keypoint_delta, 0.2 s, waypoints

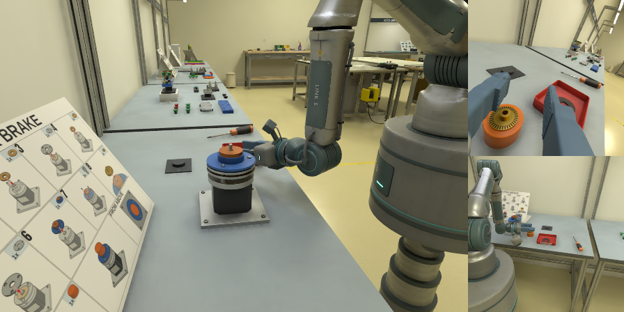R 31 290 765, -61 20 77, 78 -2 63, 55. Base. Camera 376, 0 38 92, 100 0 0

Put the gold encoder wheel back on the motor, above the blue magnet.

R487489495526499522473501479 B500500500
